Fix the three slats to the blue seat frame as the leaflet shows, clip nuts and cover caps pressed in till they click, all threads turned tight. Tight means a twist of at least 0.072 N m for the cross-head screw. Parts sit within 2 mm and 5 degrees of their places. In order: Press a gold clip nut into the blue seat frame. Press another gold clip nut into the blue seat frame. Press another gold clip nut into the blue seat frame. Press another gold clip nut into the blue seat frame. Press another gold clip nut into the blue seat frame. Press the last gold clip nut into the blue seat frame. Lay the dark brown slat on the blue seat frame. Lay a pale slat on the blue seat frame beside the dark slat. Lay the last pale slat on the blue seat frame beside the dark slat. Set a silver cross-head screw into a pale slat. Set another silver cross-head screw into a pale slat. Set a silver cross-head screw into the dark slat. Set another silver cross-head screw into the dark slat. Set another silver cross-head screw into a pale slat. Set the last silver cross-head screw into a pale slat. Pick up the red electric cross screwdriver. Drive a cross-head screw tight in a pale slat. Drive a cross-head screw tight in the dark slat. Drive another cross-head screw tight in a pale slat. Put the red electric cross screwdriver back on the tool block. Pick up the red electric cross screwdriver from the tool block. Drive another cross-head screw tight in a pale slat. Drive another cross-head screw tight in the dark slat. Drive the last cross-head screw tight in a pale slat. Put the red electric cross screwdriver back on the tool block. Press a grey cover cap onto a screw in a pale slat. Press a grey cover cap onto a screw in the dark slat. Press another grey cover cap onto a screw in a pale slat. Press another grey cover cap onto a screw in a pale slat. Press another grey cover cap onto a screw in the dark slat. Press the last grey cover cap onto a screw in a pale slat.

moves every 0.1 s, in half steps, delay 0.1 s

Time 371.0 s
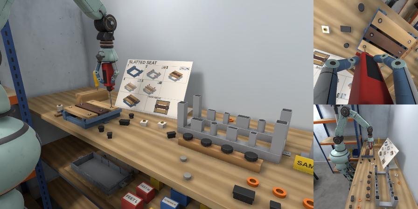C518 R442544473497600502422496562040t500475644i526515645m475516645e402427418

hold
R498504499500502500500
hold
hold
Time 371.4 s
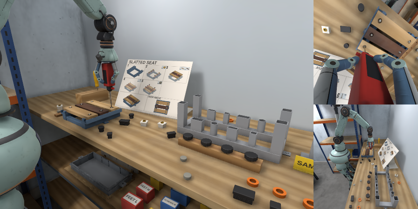C518 R442544472497600503422496563040t500475644i526515645m475516645e402426417

hold
R500504500500502500500
hold
hold
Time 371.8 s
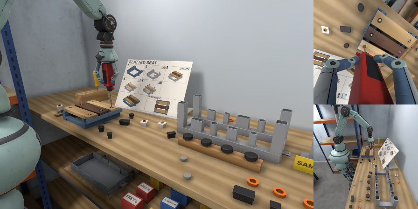C518 R442544473497600503423496563040t500475644i526515645m475516645e402426417

hold
R501504498500502500500
hold
hold
